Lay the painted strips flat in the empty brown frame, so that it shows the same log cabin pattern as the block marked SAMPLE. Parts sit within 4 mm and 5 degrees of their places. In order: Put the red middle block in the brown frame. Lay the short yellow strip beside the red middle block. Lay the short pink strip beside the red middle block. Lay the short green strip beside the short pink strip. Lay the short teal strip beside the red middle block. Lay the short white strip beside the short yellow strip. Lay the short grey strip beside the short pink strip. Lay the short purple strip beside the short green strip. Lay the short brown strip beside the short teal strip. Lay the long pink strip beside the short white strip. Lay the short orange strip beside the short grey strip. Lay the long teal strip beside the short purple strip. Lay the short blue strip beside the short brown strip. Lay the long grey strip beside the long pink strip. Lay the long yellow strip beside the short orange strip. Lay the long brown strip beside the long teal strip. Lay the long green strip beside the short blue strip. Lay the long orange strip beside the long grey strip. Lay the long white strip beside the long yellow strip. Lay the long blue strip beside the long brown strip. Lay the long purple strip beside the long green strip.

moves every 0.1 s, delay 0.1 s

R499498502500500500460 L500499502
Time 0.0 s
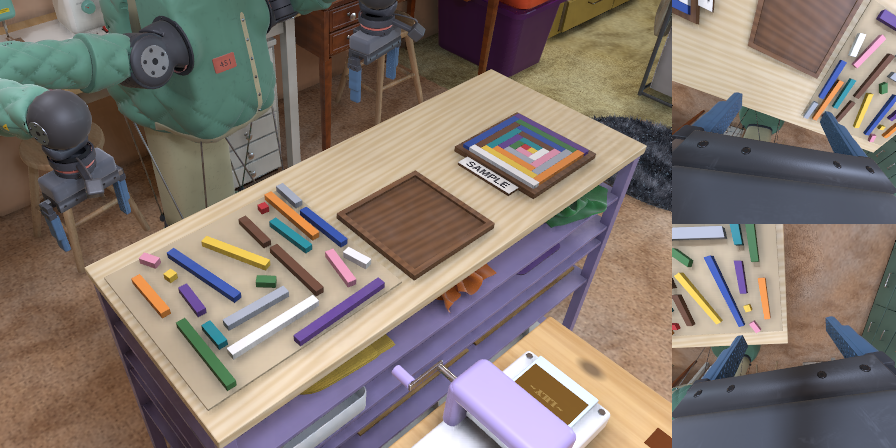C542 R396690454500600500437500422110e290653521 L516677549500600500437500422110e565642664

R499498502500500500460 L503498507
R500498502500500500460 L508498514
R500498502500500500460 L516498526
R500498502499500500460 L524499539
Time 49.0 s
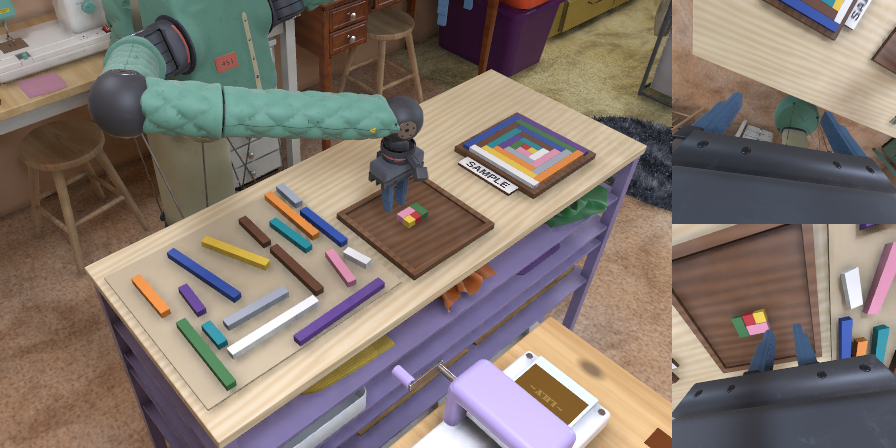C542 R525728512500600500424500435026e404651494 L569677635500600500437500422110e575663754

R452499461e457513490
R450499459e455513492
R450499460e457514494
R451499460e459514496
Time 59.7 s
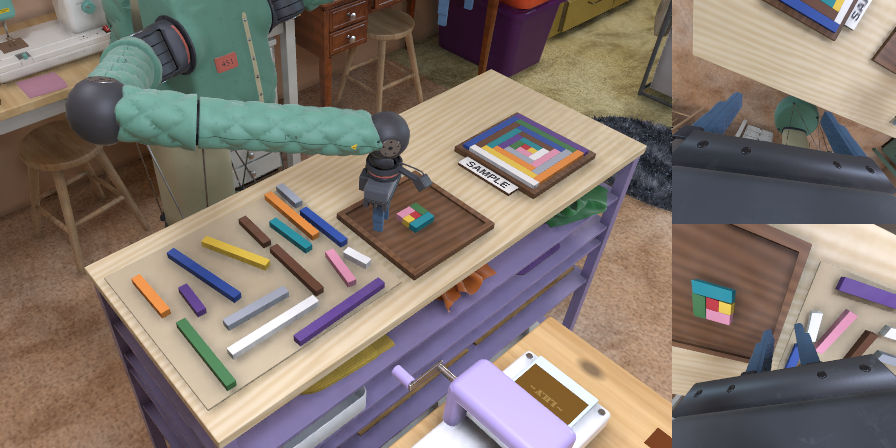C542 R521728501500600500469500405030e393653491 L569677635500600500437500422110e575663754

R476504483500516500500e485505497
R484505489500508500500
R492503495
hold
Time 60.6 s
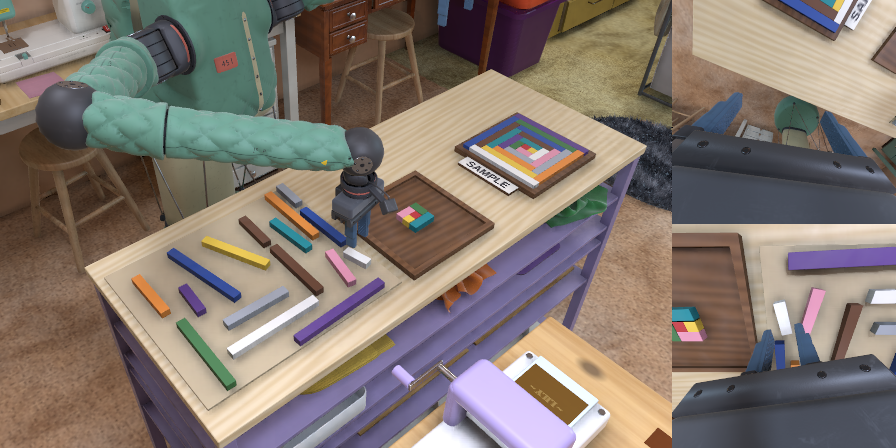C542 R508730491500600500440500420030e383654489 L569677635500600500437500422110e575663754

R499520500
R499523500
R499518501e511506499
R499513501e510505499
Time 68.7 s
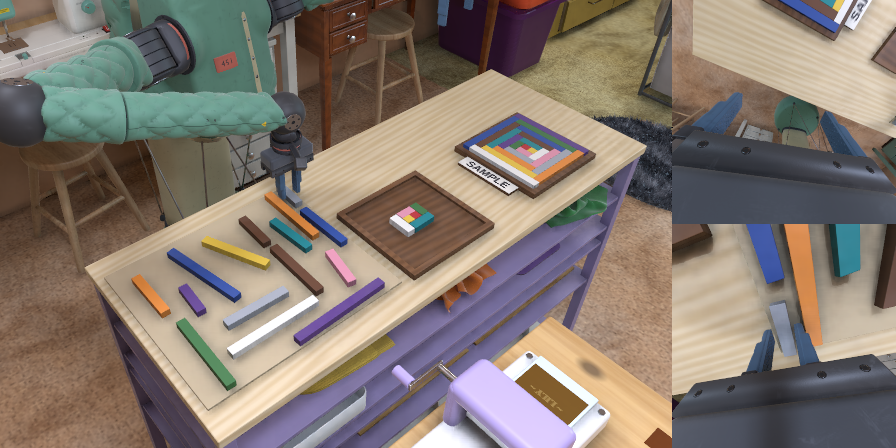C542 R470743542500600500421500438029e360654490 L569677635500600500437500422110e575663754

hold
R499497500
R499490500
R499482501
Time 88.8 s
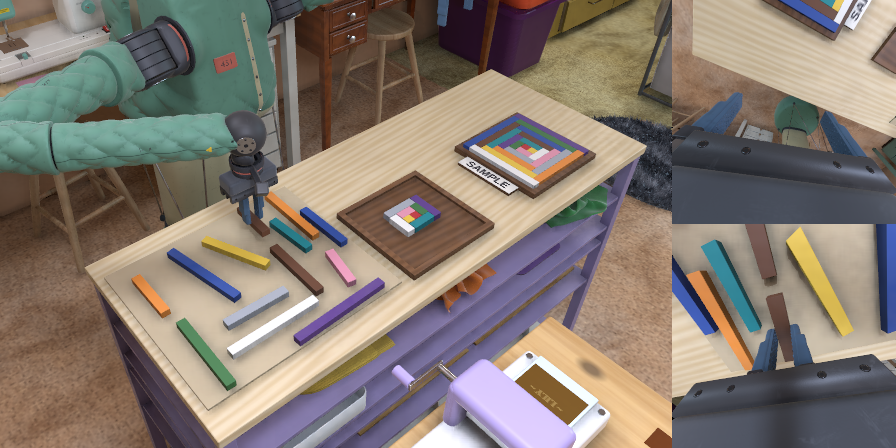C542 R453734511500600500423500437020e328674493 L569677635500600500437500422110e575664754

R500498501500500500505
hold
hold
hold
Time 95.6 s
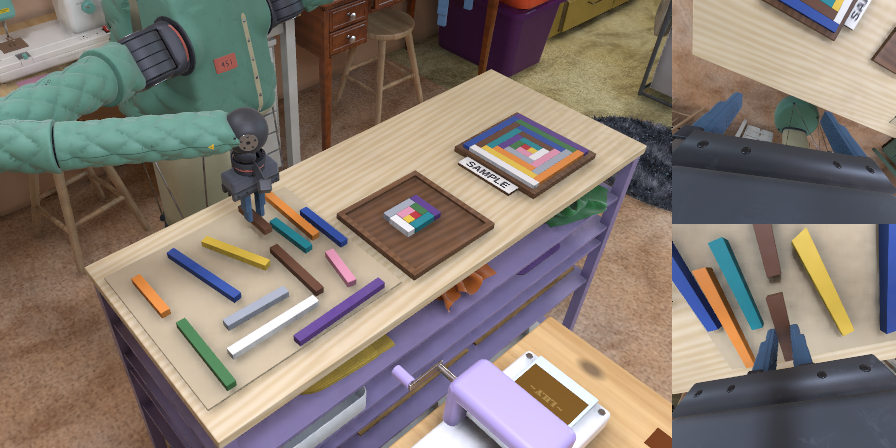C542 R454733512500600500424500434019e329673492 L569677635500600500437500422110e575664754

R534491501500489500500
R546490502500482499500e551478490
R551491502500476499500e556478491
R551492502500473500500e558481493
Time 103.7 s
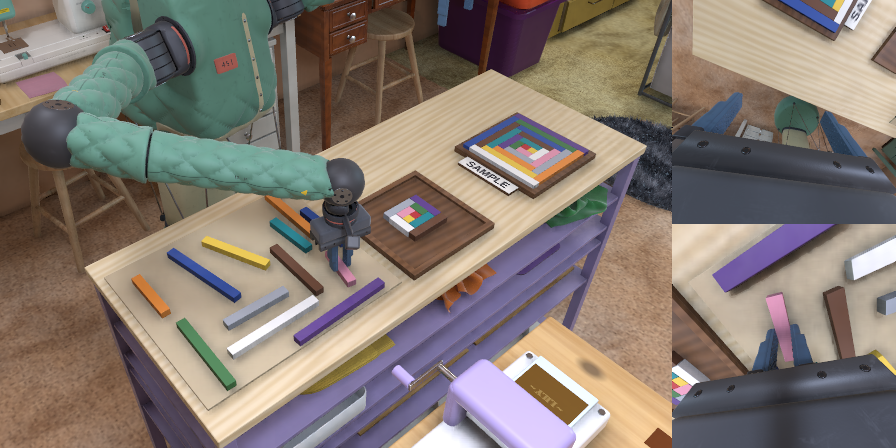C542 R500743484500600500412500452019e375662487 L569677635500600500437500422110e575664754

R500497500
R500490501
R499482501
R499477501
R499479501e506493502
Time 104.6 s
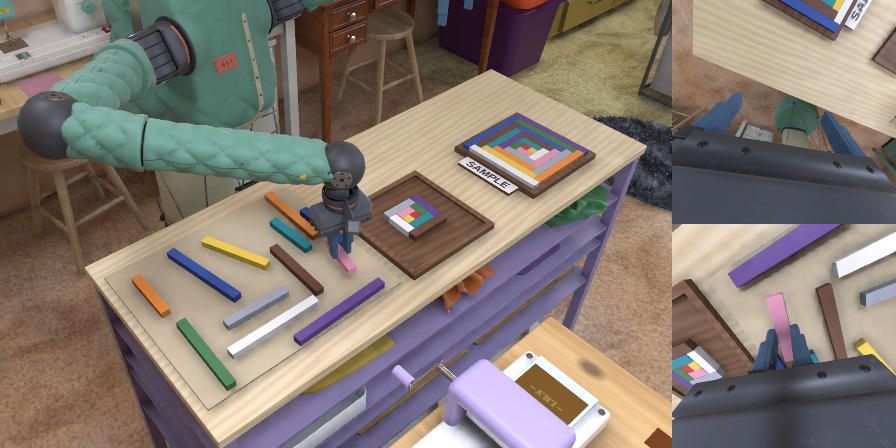C542 R500733484500600500412500452019e374659488 L569677635500600500437500422110e575664754

R505496506500499500500
R512492513500498500500
R523489523500496500500
R531489530500494500500e539491504
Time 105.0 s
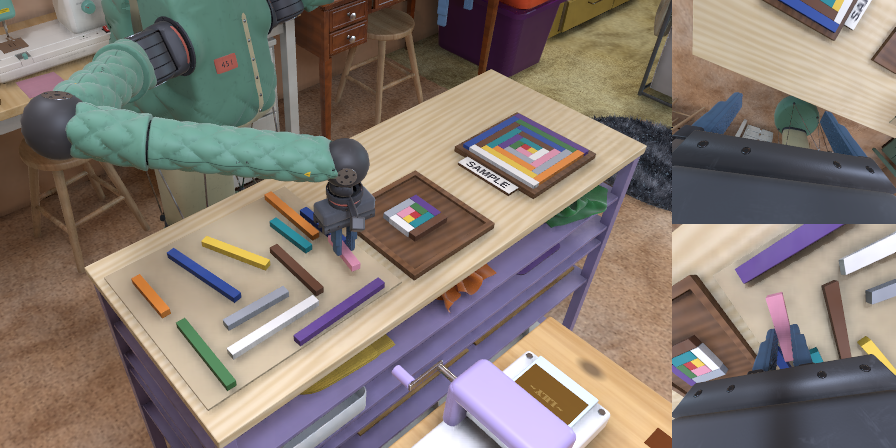C542 R503732487500600500413500450019e377658488 L569677635500600500437500422110e575664754

R536492535500492500500e545490506
R537494536500491500500e546494506
R533498533500492500500e542498506
R527500527500494499500e537500506
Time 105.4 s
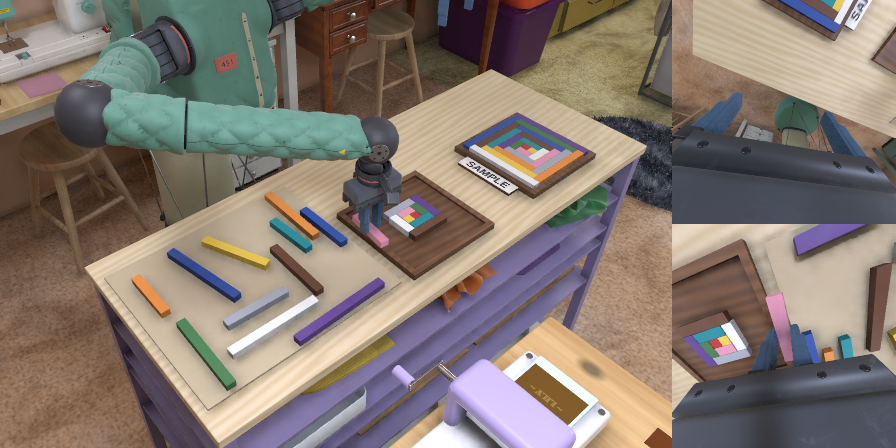C542 R515729499499600500418500443019e392654491 L569677635500600500437500422110e575664754

R521505521500496499500
R515510515500497499500
R509515509
R505518506
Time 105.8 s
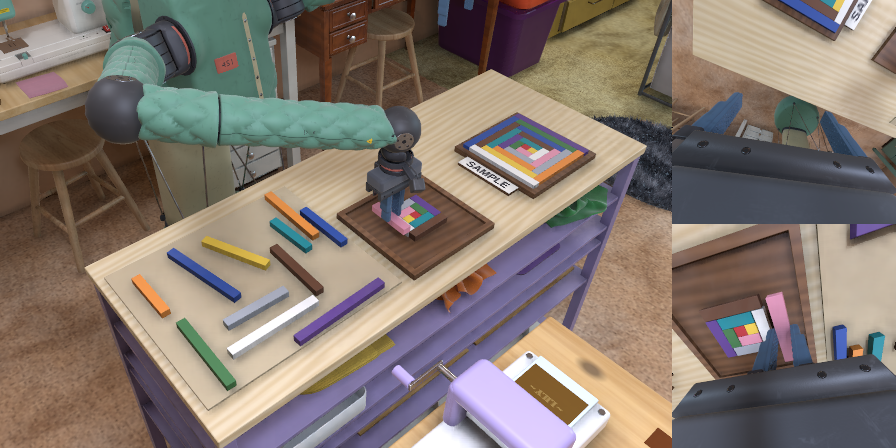C542 R527732511500600500423500436019e403654493 L569677635500600500437500422110e575664754

R502515504
R501511503e512506501
R501507501
R500504501
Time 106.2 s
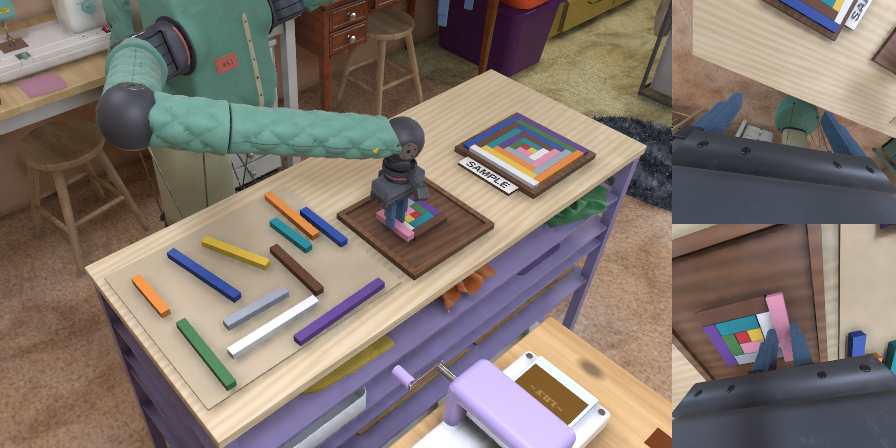C542 R529739513500600500424500435019e407656493 L569677635500600500437500422110e575664754

R499502501
R499500500500500500511
hold
R499499500
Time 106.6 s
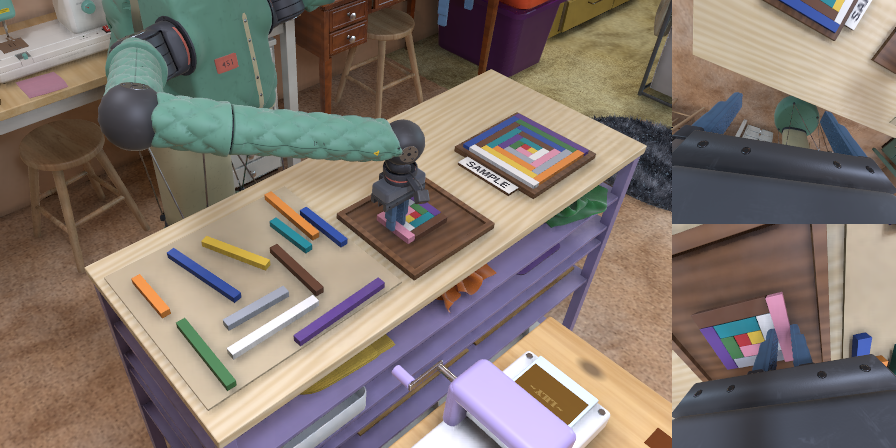C542 R530741513500600500424500435019e407657493 L569677635500600500437500422110e575664754

hold
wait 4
R498499499
hold
hold
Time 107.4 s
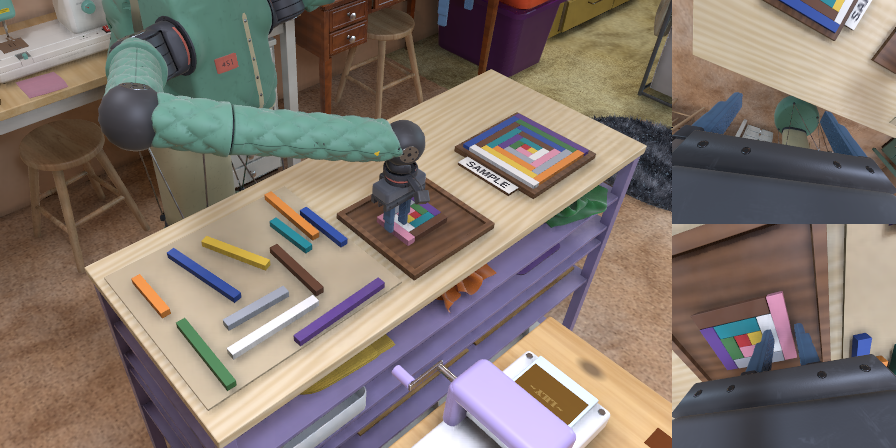C542 R530741513500600500424500435030e407657493 L569677635500600500437500422110e575664754

hold
R498490500
R494479499
R482470494
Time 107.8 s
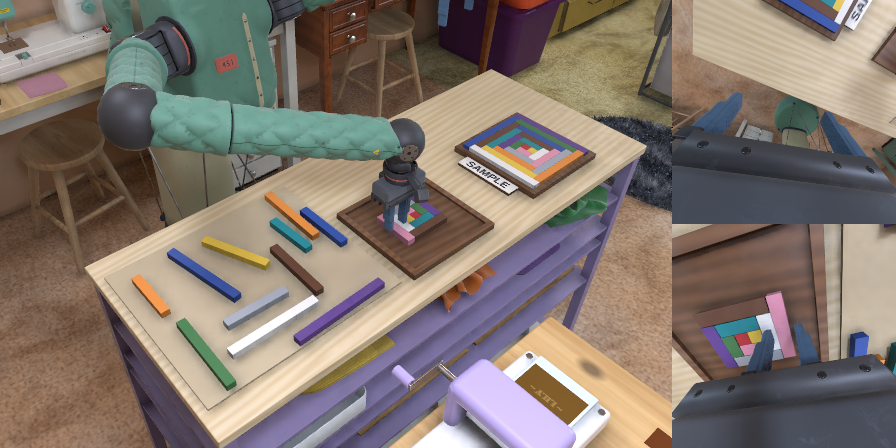C542 R530740513500600500424500435030e407656493 L569677635500600500437500422110e575664754

R468468488e472492497
R453477482e459497494
R444490479e450505492
R441498478e448510493
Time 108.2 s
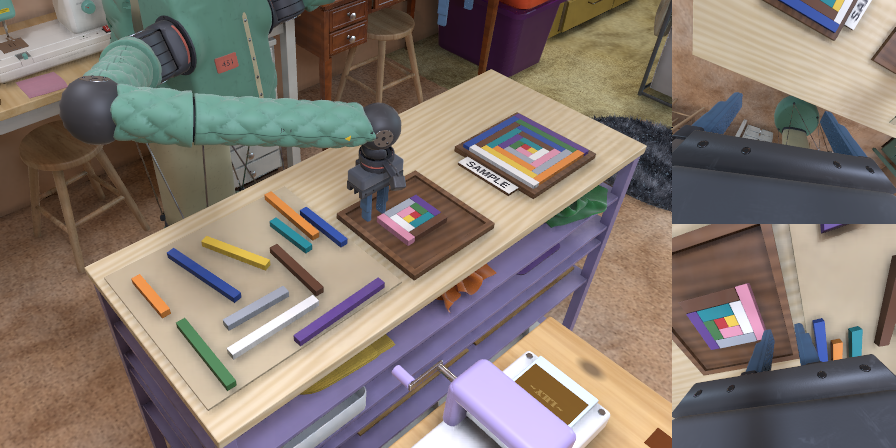C542 R514728507500600500424500435030e392653491 L569677635500600500437500422110e575664754

R440499478500499501500e447513495
R439499478e445515497
R441499478e446517499
R440499478e446518502
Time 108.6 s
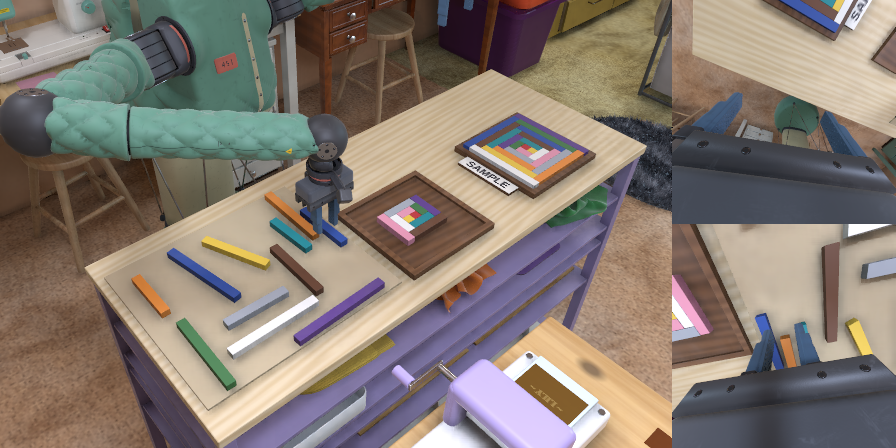C542 R489728497500600500424500435030e366658488 L569677635500600500437500422110e575664754

R441499478e447520504
R441499478e447521507
R440498478500499500500e449525509
R442499479e451527511
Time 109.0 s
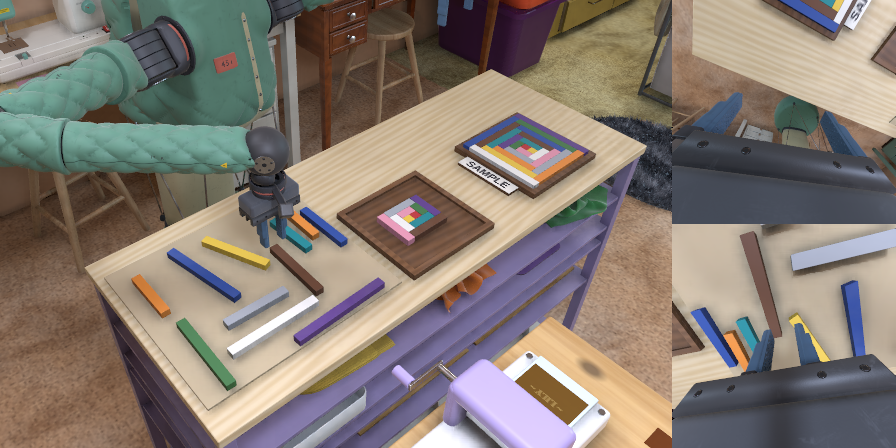C542 R466728487500600500424500435030e339666490 L569677635500600500437500422110e575664754

R441499479e452527514
R442499479e457528515
R443498479e460531516
R442498479e462531518
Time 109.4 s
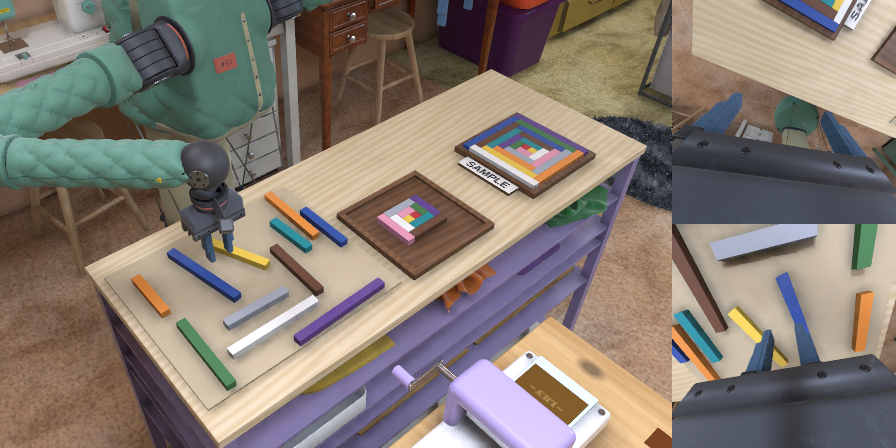C542 R438728476501600500425500434030e316680497 L569677635500600500437500422110e575664754

R443499479500500501500e465530519
R447499481
R453501483
R467503489
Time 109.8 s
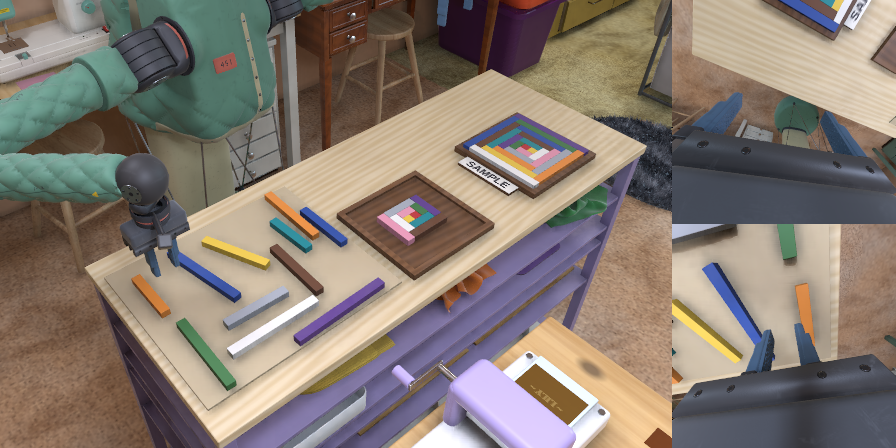C542 R414728467501600500425501434030e298695506 L569677635500600500437500422110e575664754

R481505493
R492503497
hold
hold
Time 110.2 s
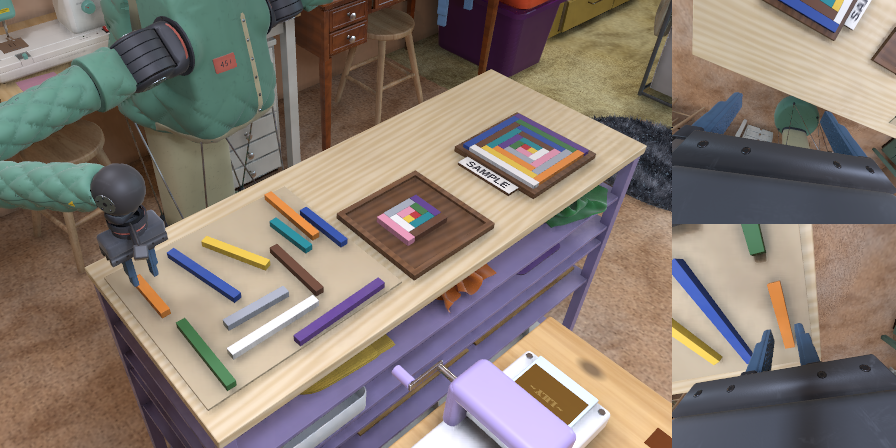C542 R407731463500600500425500434030e292701510 L569677635500600500437500422110e575664754

R500498502
hold
hold
R501498502
hold
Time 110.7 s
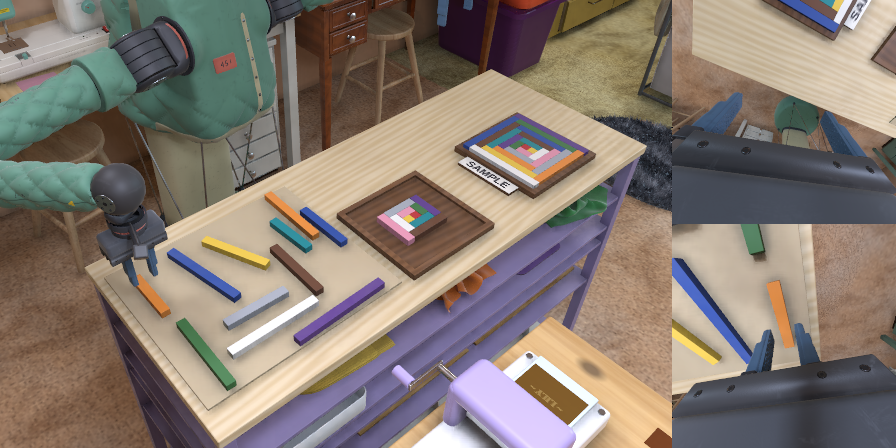C542 R406731464500600500425500434030e292701510 L569677635500600500437500422110e575664754

R501497502
hold
hold
hold
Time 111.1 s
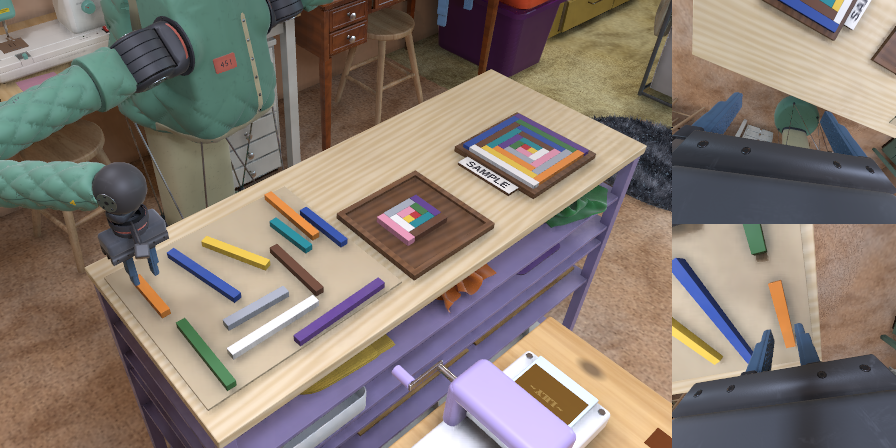C542 R407730464500600500425500434030e292701510 L569677635500600500437500422110e575664754

R500509502
R500520502
R500521501
R499517501
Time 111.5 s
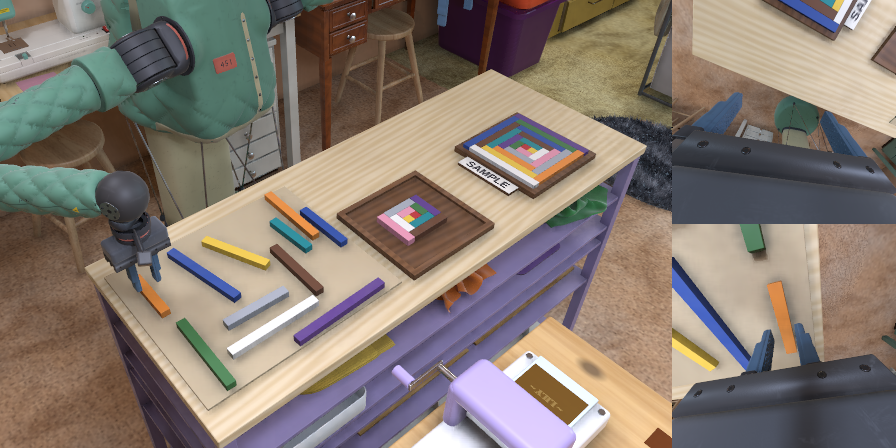C542 R407736464500600500425500434030e291702511 L569677635500600500437500422110e575664754

R500513501
R500509501
R500504501
hold
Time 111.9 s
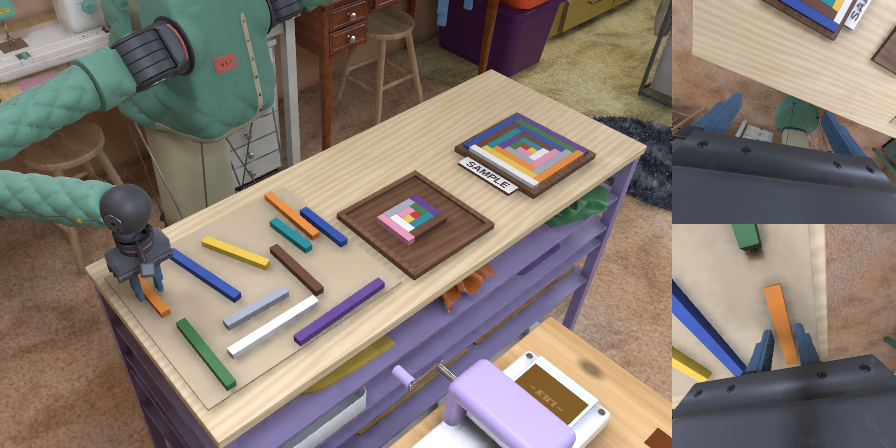C542 R407742464500600500425500434030e291703511 L569677635500600500437500422110e575664754

R500499501
R500498501500500500485
hold
hold
hold
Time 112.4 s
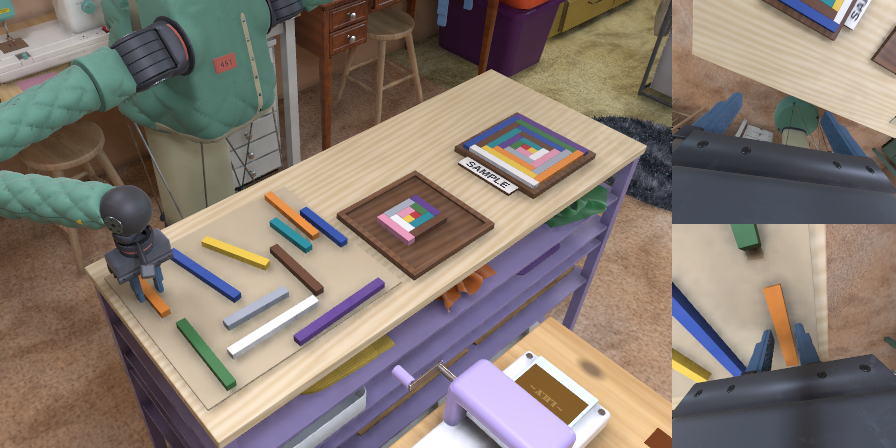C542 R407743464500600500425500434021e291703511 L569677635500600500437500422110e575664754

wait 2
R500497502
R499490502
R499481501
R500477501
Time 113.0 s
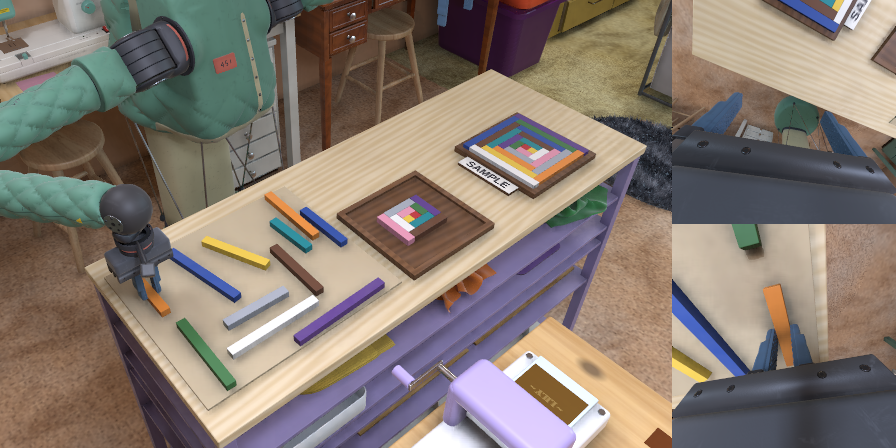C542 R407742464500600500425500434019e291703511 L569677635500600500437500422110e575664754

R500478501
R500486501
hold
hold
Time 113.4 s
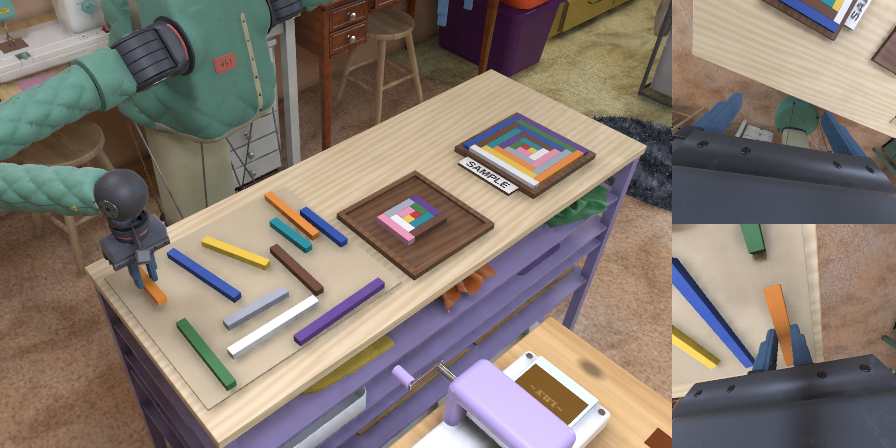C542 R407734464500600500425500434019e292701510 L569677635500600500437500422110e575664754

hold
R508496506500499500500
R518494512500497500500
R531490518499493500500
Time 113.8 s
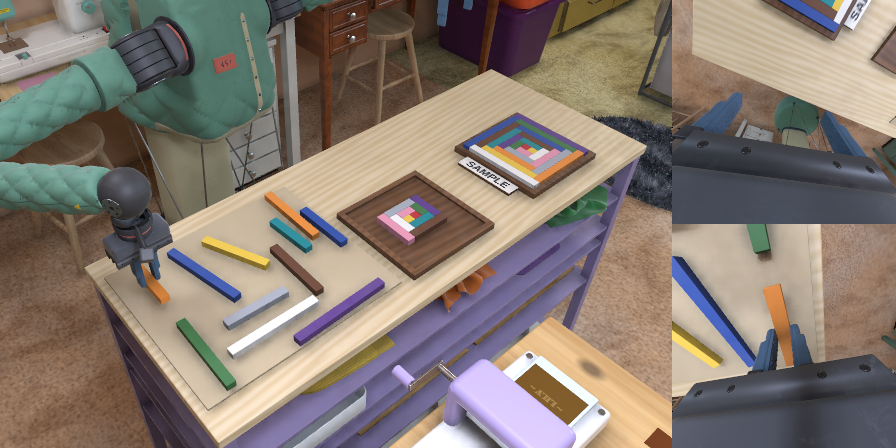C542 R409733465500600500426500433019e292700510 L569677635500600500437500422110e575664754

R542488524500488500500
R549490529500484500500e535467478
R553493531500481499500e539462478
R554494531500478499500
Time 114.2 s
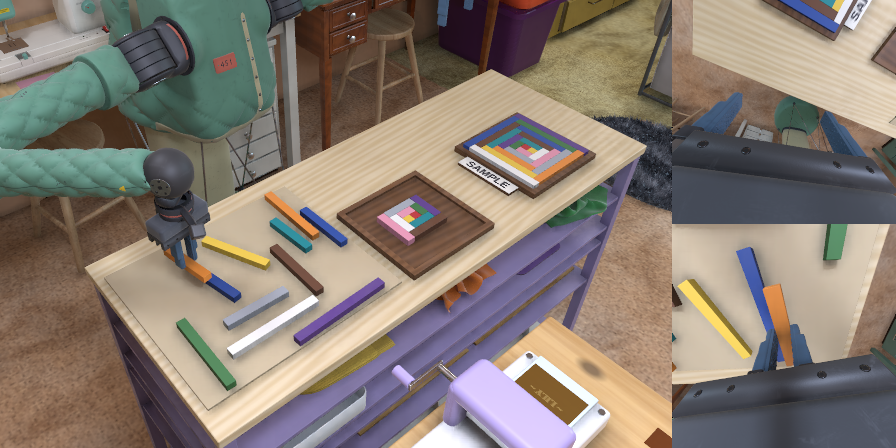C542 R428730476499600500440499420019e303691503 L569677635500600500437500422110e575664754

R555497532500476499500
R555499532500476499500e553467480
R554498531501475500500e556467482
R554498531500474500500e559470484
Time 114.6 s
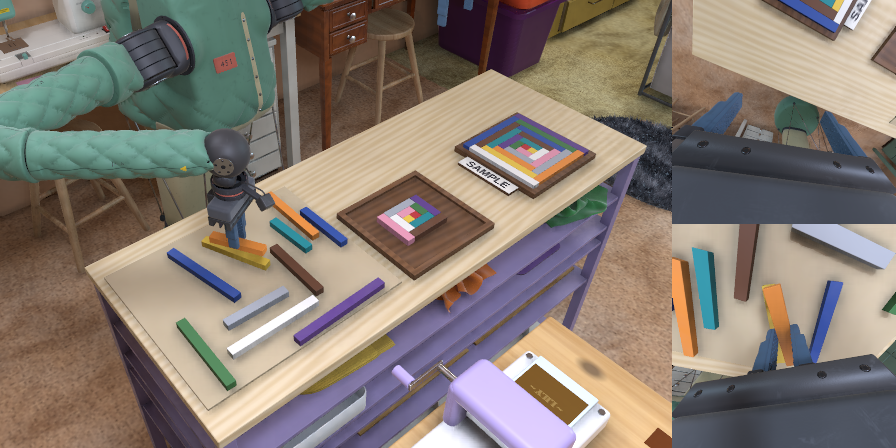C542 R451729489499600500471500404019e322676495 L569677635500600500437500422110e575664754

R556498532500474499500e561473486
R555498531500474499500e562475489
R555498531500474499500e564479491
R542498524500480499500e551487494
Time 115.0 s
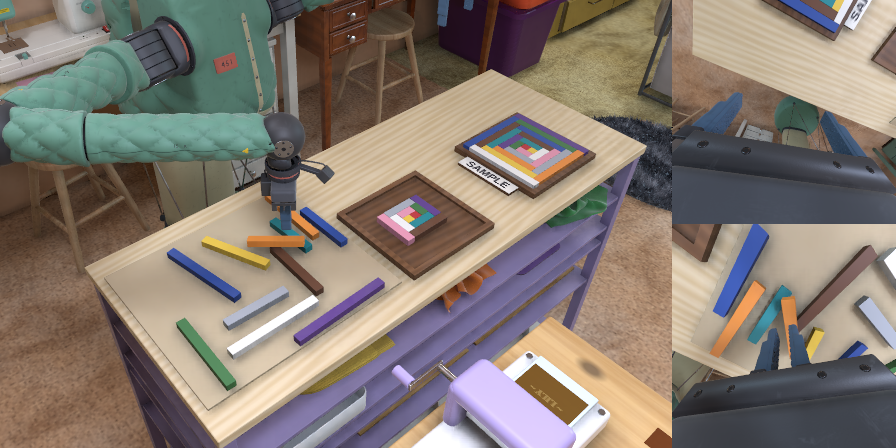C542 R475729503499600500511500401015e346664490 L569677635500600500437500422110e575664754

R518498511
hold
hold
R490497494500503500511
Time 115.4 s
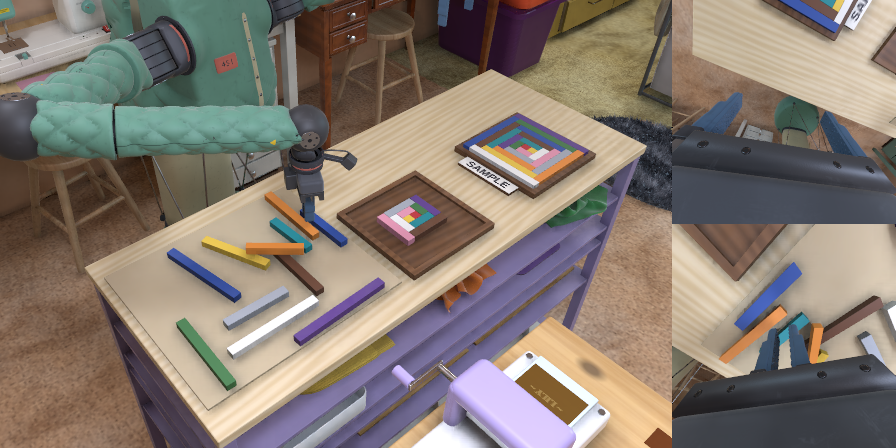C542 R483729508500600500523500403015e358660488 L569677635500600500437500422110e575664754

R482496486500507500500
R470493477500512500500
R462491472500516500500e465512504
R466492475500514499500e470509505
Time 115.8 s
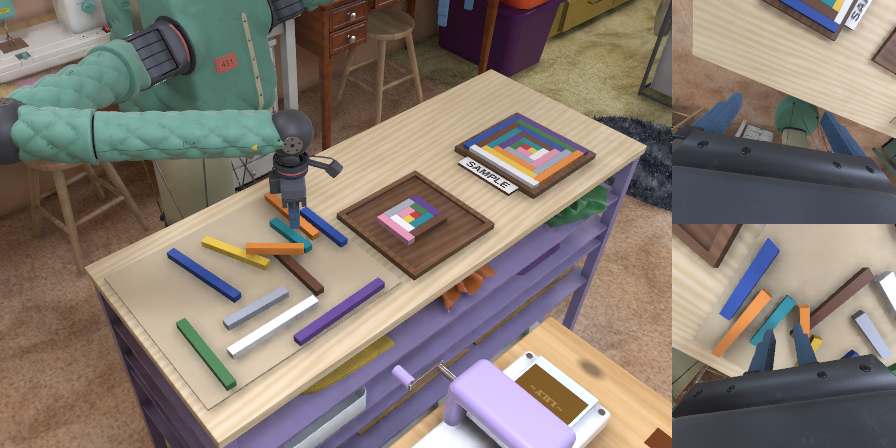C542 R474727500500600500510500400026e350663489 L569677635500600500437500422110e575664754

R477494483500509500500
R489497493
hold
R500498501
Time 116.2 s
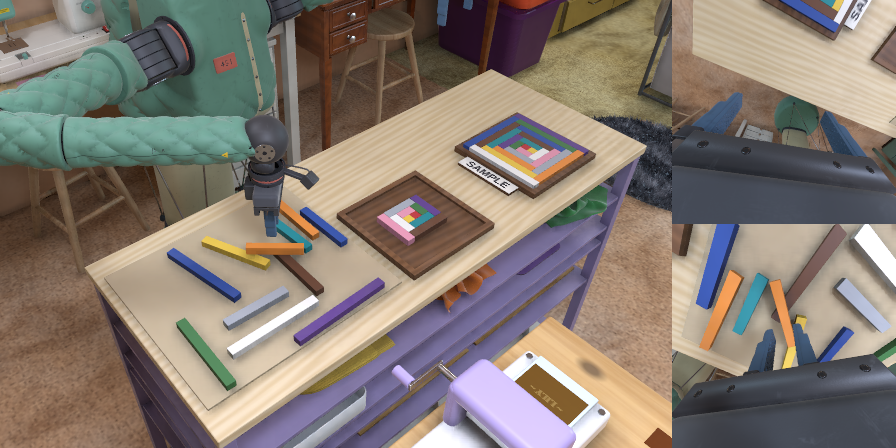C542 R466726494500600500499500400026e339666491 L569677635500600500437500422110e575664754

hold
hold
hold
R499498501
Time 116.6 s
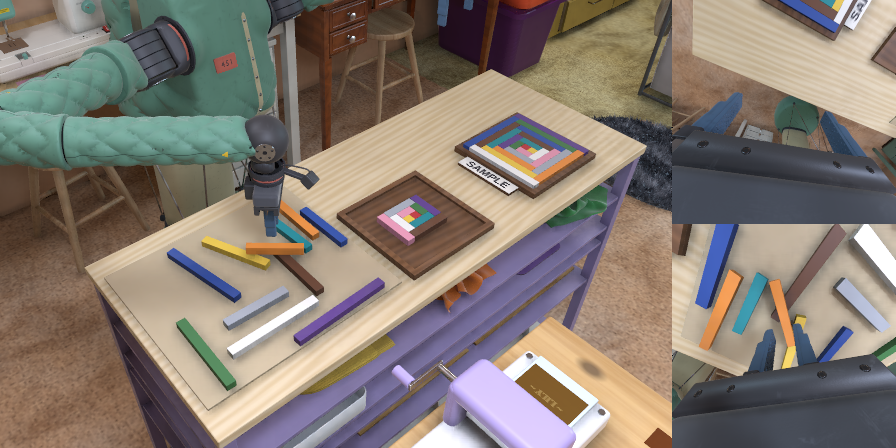C542 R465725493500600500499500400026e339666491 L569677635500600500437500422110e575664754

R498499500
hold
R499498501
hold
hold
